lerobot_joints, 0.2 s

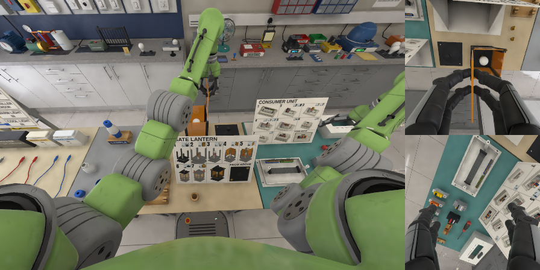R joints 52 26 83 6 62 -150 -21, 401 -606 320, 0 0 -100, 86 51 0, 126, tips 18 -74 147, 18 74 147, -18 74 147, -18 -74 147. L joints -25 61 39 15 65 -155 1, 628 -52 379, 0 1 -100, -1 100 1, 0, tips 18 6 146, 18 -7 147, -18 -6 146, -18 7 146. Torso joints 844. Base. Head -2 56. Camera 106 -6 798, 55 -2 -83, -4 -100 0
{"right_j1.pos": 52.1, "right_j2.pos": 25.6, "right_j3.pos": 82.6, "right_j4.pos": 5.6, "right_j5.pos": 62.2, "right_j6.pos": -150.1, "right_j7.pos": -20.9, "right_grip.pos": 100, "right_thumb_x.pos": 18.4, "right_thumb_y.pos": -73.9, "right_thumb_z.pos": 146.7, "right_index_x.pos": 18.4, "right_index_y.pos": 73.7, "right_index_z.pos": 146.7, "right_middle_x.pos": -18.4, "right_middle_y.pos": 73.7, "right_middle_z.pos": 146.7, "right_ring_x.pos": -18.4, "right_ring_y.pos": -73.7, "right_ring_z.pos": 146.7, "left_j1.pos": -24.6, "left_j2.pos": 61.5, "left_j3.pos": 38.8, "left_j4.pos": 15.1, "left_j5.pos": 65.5, "left_j6.pos": -154.7, "left_j7.pos": 0.9, "left_grip.pos": 0, "left_thumb_x.pos": 18.2, "left_thumb_y.pos": 6.0, "left_thumb_z.pos": 146.3, "left_index_x.pos": 18.4, "left_index_y.pos": -6.9, "left_index_z.pos": 146.6, "left_middle_x.pos": -18.4, "left_middle_y.pos": -6.2, "left_middle_z.pos": 146.5, "left_ring_x.pos": -18.4, "left_ring_y.pos": 7.0, "left_ring_z.pos": 146.2, "t1.pos": 843.6, "forward.pos": 0.0, "left.pos": 0.0, "turn_left.pos": 0.0, "pan.pos": -2.4, "tilt.pos": 56.1}

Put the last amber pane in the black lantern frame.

{"right_j1.pos": 52.1, "right_j2.pos": 25.6, "right_j3.pos": 82.6, "right_j4.pos": 5.6, "right_j5.pos": 62.2, "right_j6.pos": -150.1, "right_j7.pos": -20.9, "right_grip.pos": 100, "right_thumb_x.pos": 18.4, "right_thumb_y.pos": -73.8, "right_thumb_z.pos": 146.7, "right_index_x.pos": 18.4, "right_index_y.pos": 73.6, "right_index_z.pos": 146.7, "right_middle_x.pos": -18.4, "right_middle_y.pos": 73.6, "right_middle_z.pos": 146.7, "right_ring_x.pos": -18.4, "right_ring_y.pos": -73.6, "right_ring_z.pos": 146.7, "left_j1.pos": -24.6, "left_j2.pos": 61.5, "left_j3.pos": 38.8, "left_j4.pos": 15.0, "left_j5.pos": 65.5, "left_j6.pos": -154.7, "left_j7.pos": 1.0, "left_grip.pos": 0, "left_thumb_x.pos": 18.2, "left_thumb_y.pos": -11.7, "left_thumb_z.pos": 136.5, "left_index_x.pos": 18.4, "left_index_y.pos": 16.7, "left_index_z.pos": 133.7, "left_middle_x.pos": -18.4, "left_middle_y.pos": 16.7, "left_middle_z.pos": 133.5, "left_ring_x.pos": -18.4, "left_ring_y.pos": -11.0, "left_ring_z.pos": 137.2, "t1.pos": 843.6, "forward.pos": -0.1, "left.pos": 0.0, "turn_left.pos": 0.0, "pan.pos": -2.4, "tilt.pos": 56.1}
